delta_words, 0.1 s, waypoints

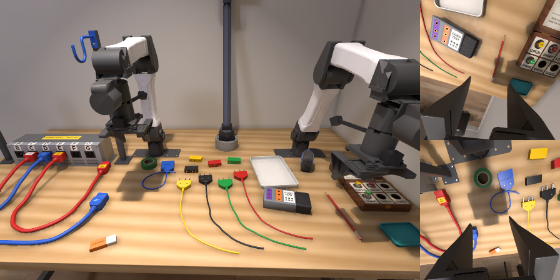R -243 313 625, 1 100 5, 100 -1 -1, 75. L 343 340 449, -7 100 -3, 100 7 5, 75. Camera 477, -1 46 89, 100 2 0

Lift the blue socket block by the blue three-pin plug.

R right 25 down 25 away 33 tipaway 3 ccw 5
